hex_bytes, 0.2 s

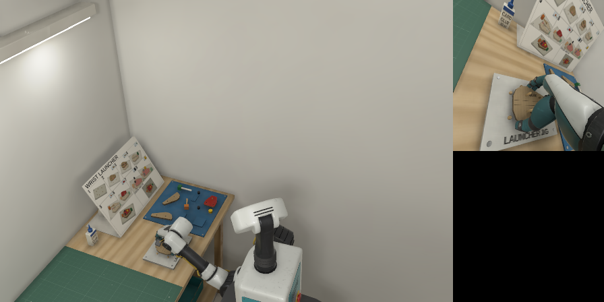R -253 1426 1223, -1 100 2, -68 -2 74, 82, tips 15 0 124, 24 96 125, 7 98 125, -10 43 56, -22 42 51. Base. Camera 1450, 0 59 80, 100 -1 0

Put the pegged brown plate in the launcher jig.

8008008008008008004DA80B7F37F78008008007F47FF800800800800800800800800800800
